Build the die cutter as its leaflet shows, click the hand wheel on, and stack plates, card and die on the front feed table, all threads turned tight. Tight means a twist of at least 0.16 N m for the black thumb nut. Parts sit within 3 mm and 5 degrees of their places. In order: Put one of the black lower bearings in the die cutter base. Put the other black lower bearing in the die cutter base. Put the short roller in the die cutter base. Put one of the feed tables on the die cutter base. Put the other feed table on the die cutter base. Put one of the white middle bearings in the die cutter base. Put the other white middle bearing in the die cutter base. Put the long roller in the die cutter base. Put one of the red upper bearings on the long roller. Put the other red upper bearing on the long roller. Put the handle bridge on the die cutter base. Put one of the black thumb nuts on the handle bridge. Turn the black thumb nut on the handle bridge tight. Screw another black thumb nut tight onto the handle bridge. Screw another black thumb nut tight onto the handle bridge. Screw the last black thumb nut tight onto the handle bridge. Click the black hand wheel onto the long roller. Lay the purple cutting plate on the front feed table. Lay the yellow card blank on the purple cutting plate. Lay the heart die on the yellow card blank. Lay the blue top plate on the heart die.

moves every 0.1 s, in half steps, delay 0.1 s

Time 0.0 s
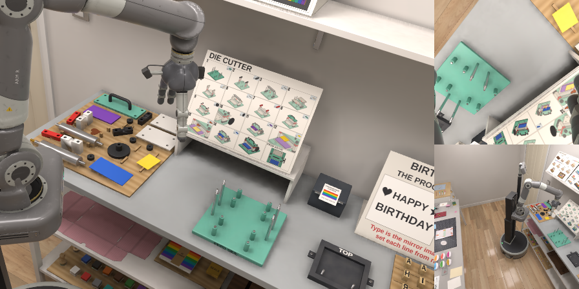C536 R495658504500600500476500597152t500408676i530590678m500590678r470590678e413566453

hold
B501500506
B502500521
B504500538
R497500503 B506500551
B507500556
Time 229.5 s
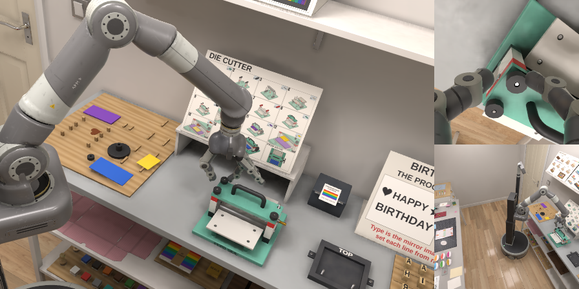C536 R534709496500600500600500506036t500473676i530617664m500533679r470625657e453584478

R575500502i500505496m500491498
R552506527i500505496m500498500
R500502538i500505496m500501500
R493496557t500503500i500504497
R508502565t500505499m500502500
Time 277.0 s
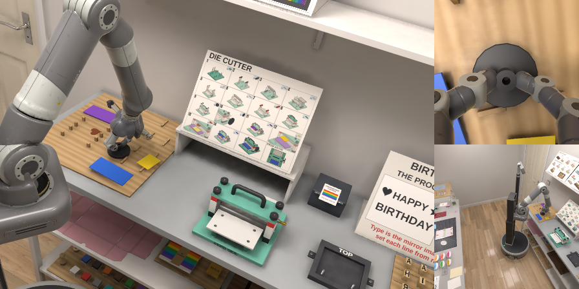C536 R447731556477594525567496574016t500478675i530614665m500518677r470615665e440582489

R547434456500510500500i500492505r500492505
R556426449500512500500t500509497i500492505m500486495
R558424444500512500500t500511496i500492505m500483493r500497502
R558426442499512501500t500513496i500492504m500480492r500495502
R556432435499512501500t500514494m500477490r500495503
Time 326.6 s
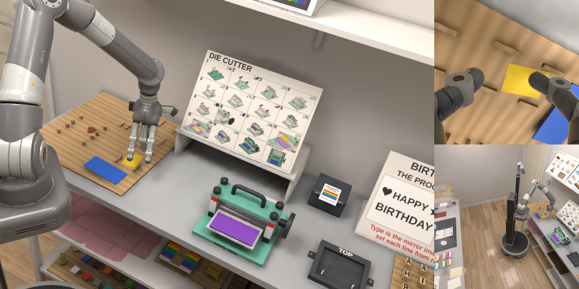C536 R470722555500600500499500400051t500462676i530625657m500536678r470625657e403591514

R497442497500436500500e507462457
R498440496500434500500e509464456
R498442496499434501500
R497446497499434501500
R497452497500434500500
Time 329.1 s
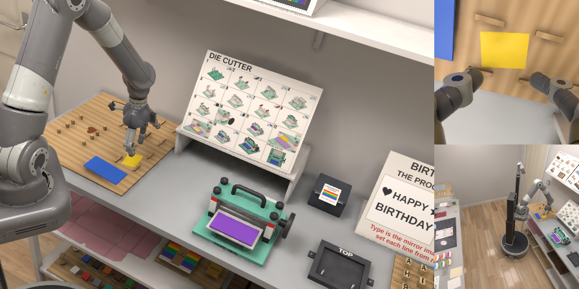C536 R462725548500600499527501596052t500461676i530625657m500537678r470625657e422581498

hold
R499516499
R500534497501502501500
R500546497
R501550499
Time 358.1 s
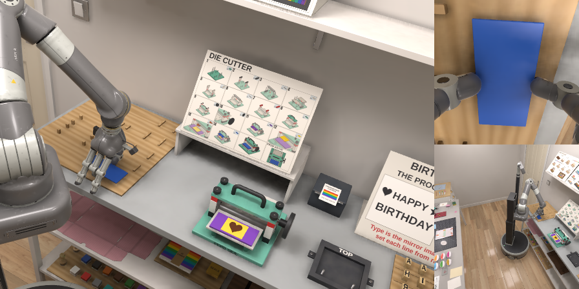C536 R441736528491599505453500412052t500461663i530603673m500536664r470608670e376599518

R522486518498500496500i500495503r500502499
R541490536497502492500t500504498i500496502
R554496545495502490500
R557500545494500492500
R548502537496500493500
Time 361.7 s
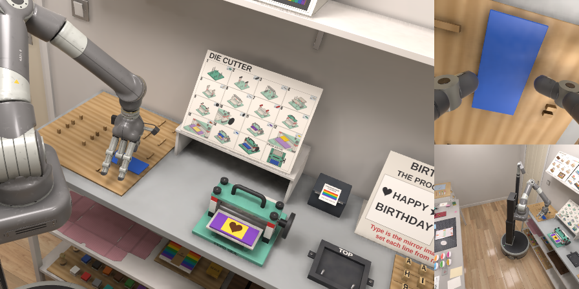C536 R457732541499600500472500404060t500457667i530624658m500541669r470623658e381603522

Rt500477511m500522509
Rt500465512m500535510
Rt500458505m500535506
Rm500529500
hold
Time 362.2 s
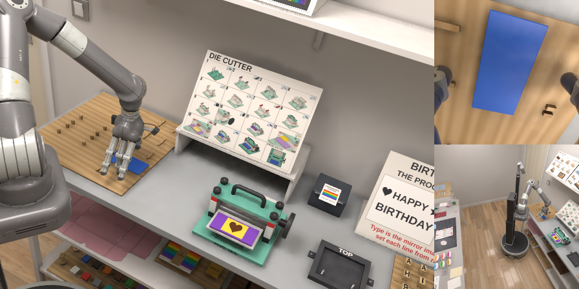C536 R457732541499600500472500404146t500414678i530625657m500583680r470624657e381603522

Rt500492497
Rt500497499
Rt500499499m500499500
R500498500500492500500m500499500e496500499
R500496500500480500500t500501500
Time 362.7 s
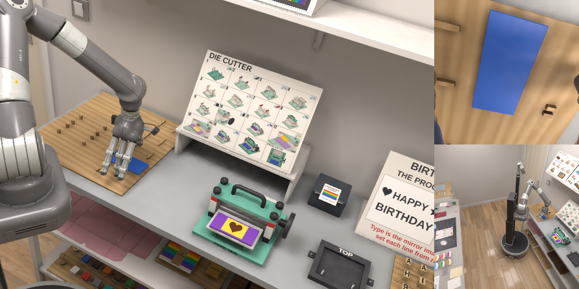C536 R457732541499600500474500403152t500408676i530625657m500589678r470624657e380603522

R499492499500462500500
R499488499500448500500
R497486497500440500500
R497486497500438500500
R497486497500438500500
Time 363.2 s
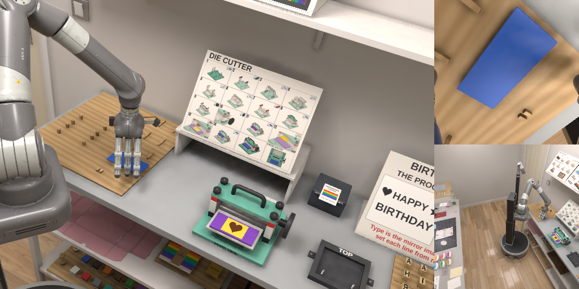C536 R456729540500600500523500403152t500408676i530625657m500589678r470624657e386595517

R497484497499438499500
R496486499499438499500
R496488499500438500500
R496492496500440500500
R496494496500444500500
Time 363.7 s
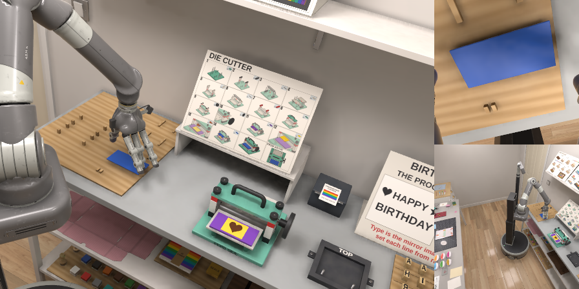C536 R455725540501600499575499434152t500408676i530625657m500589678r470624657e392586508

R496498499500458500500e511490491
R497502500500476500500
R497502500500490500500
R500500500
hold
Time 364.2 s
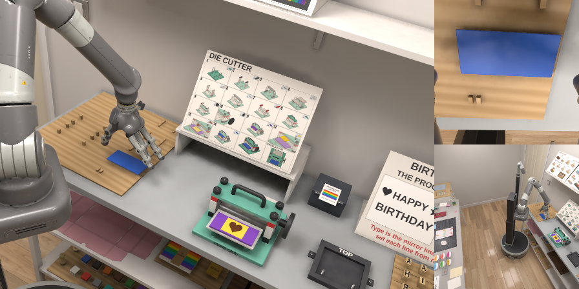C536 R454725539501600500588499453152t500408676i530625657m500589678r470624657e394585507

hold
R500514500
R501530499
R503542500
R501548501499500499500
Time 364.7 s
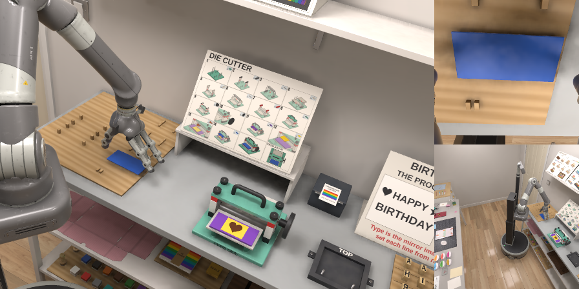C536 R455731540501600499588499452152t500408676i530625657m500589678r470624657e396588511

R500538500
R500524500t500504500m500496500
R499512499t500512500m500488500
R499506499
R501502499t500512500m500490499
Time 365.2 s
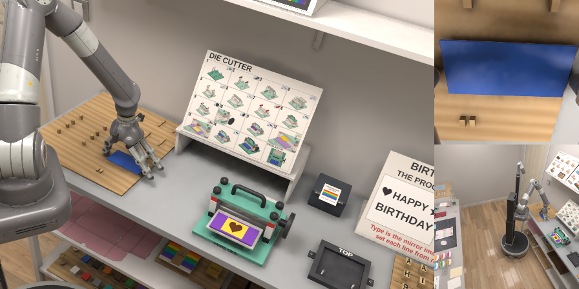C536 R454738540501600499588499452142t500414675i530625657m500579679r470624657e397591515

Rt500504502i500499501m500497501r500499501
Rt500510504i500494505m500487503r500494505
Rt500516504i500493506m500478504r500493506
R501500499t500517504i500493506m500477503r500492506
R504492496t500518503i500492506m500477502r500492506
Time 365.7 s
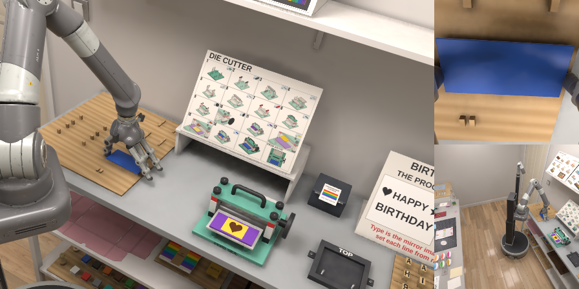C536 R455737539501600499588499452134t500418677i530618663m500575679r470617663e398591515

R512478490i500492506m500476502r500492506
R535466472i500492506r500492505
R557462452i500492505r500492505
R567462437i500492505r500492505
R567462429i500494504r500492505
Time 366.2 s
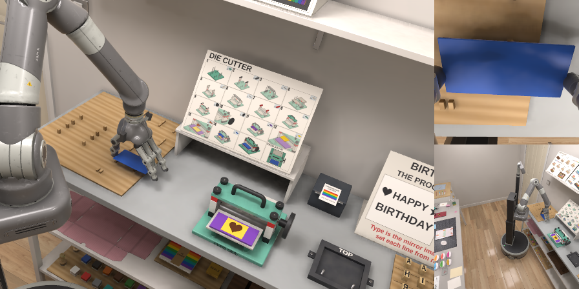C536 R466729529501600499588498452134t500419677i530606671m500576679r470606670e403585508

R557466422t500515503i500493504r500492505
R548470411i500495502r500493504e530476462
R540476405i500498501e529478461
R535480404i500498501r500498501e528478458
R535482404i500496502e530482459
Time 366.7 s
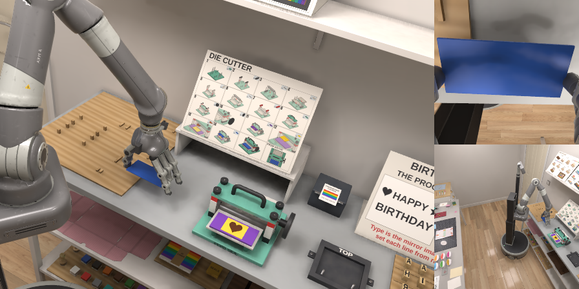C536 R479721505501600500588499453134t500418676i530601674m500575679r470597676e413578496

R540484405499498501500i500497501r500499500e532488467
R551488411
R563490419i500498501r500499500
R576492431499500499500i500497501r500498500
R585494442
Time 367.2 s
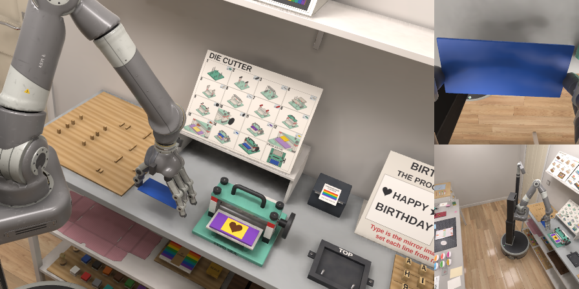C536 R494718481501600500589499454134t500418676i530596676m500575679r470595676e426577489

R593496453
R598498463
R598500466
R598500466
R599500467
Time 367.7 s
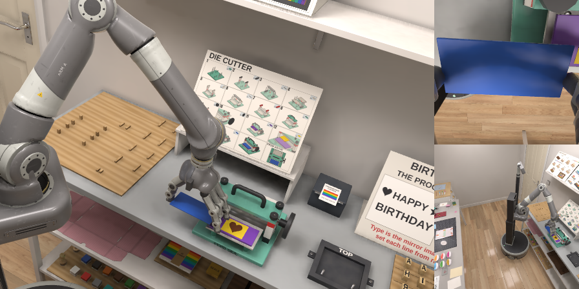C536 R521717469500600499589499454134t500418676i530594676m500575679r470594676e446587492

R600502470e571546501
R597508473500498497500e571550498
R587514478e566548494
R560520488
R531522499
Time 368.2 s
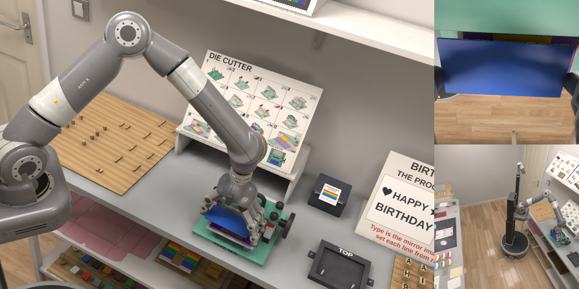C536 R545721462500600499589499455134t500418676i530594676m500575679r470594676e465600491

R511512502
hold
hold
hold
hold
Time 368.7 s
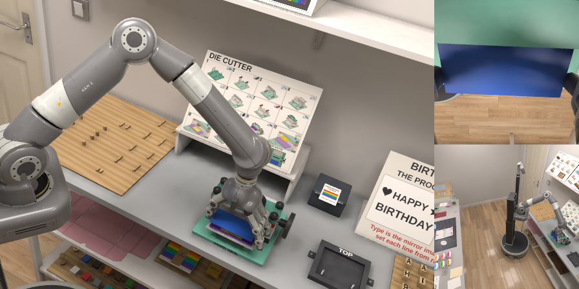C536 R546722463501600499589498454134t500418676i530594676m500575679r470594676e466601491

hold
R501506499504498498500
R503510497506496497500
R503512497
R501510499t500512502m500481502
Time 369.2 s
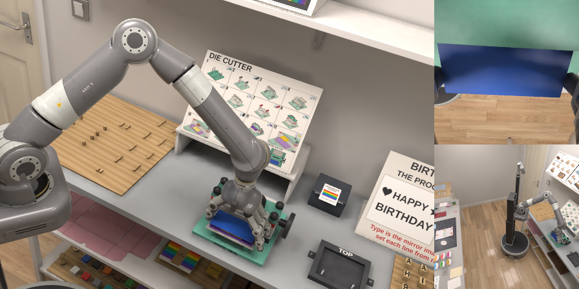C536 R547724462503600501590498456134t500418676i530594676m500575679r470594676e467601489

Rt500504501m500494501
Rt500499500m500501500
Rt500498500m500502500
Rt500497500m500503500
Rt500496501m500504501
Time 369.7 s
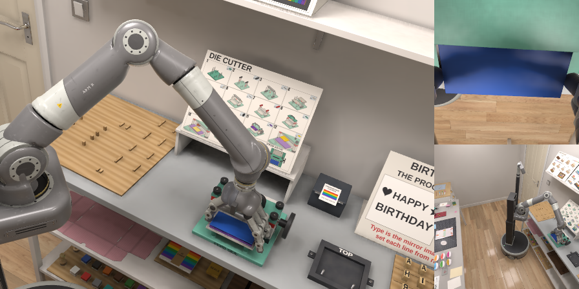C536 R547725462503600501590498456140t500415676i530594676m500578679r470594676e467601489

Rt500494500i500515492m500508500r500514493
Rt500497500i500520489r500520489
Ri500522487m500505499
Ri500517488r500517488
R500498500t500499500i500511491
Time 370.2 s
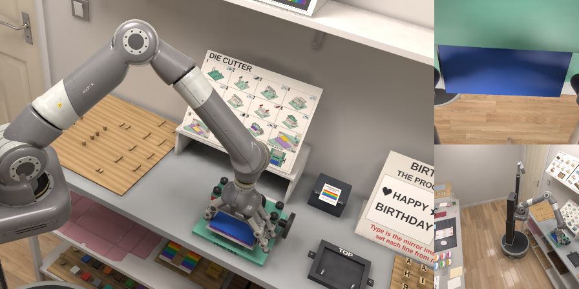C536 R547725462503600501590498456152t500411676i530617663m500587678r470614665e467601489

R497486497t500499500i500507494r500509493
R496470493r500505496
R495464490
R494468489i500501499
R497480492501500501500r500501499
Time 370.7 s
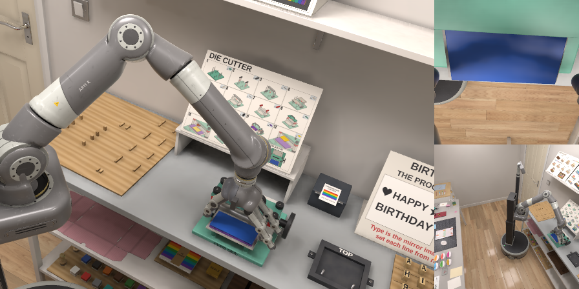C536 R546718460503600501590498456152t500410676i530624657m500587678r470624658e464597488

hold
hold
hold
hold
hold
R500488503
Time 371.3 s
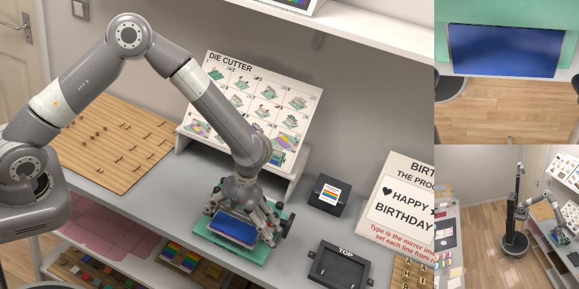C536 R546717460502600502590499456152t500410676i530625657m500587678r470624657e464597487

R502472504
R505446510
R506426514
R509412522
R512410531e475484504
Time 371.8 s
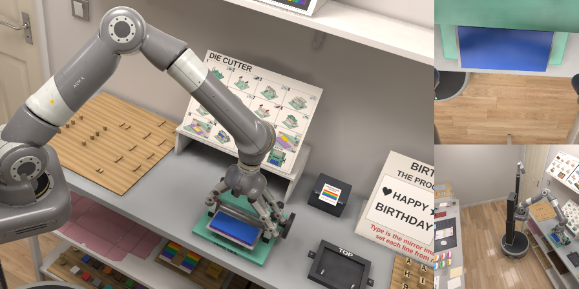C536 R547701464503600502590498456152t500410676i530625657m500587678r470624657e458591486

R518422539
R520442546
R518476536
R511506524
R505512510
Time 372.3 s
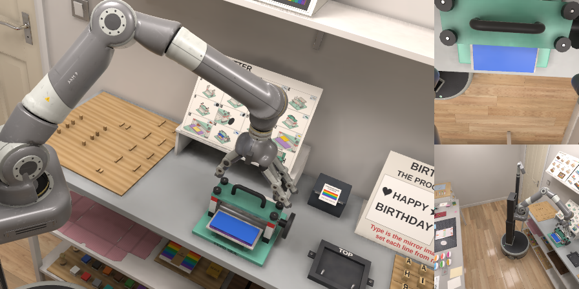C536 R551688473503600502590498456152t500410676i530625657m500587678r470624657e456591488

hold
hold
R500500500
hold
hold
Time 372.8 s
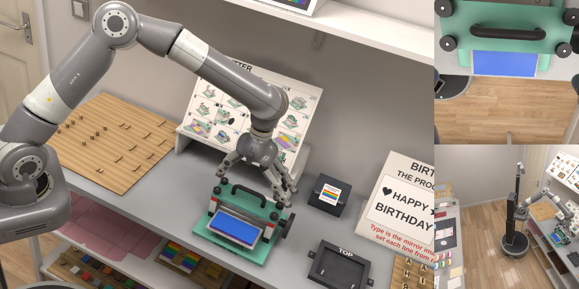C536 R552689473502600502590499456152t500410676i530625657m500587678r470624657e457591488

hold
hold
hold
hold
hold
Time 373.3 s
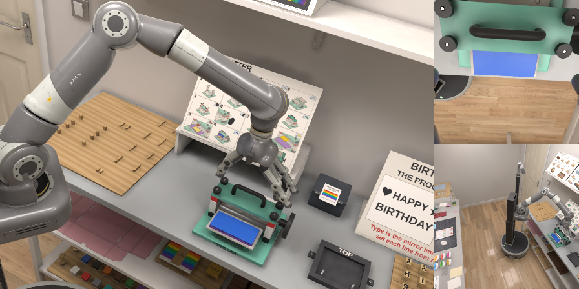C536 R551689473502600502590499456152t500410676i530625657m500587678r470624657e457591488

hold
hold
hold
hold
hold
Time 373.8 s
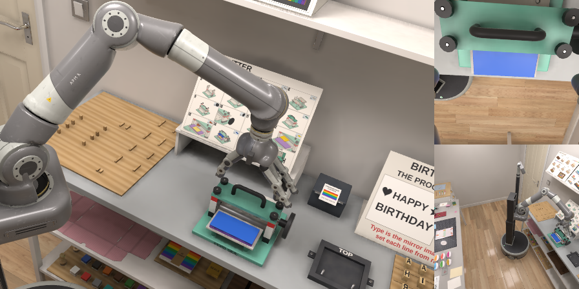C536 R551689473502600502590499456152t500410676i530625657m500587678r470624657e457591488

done
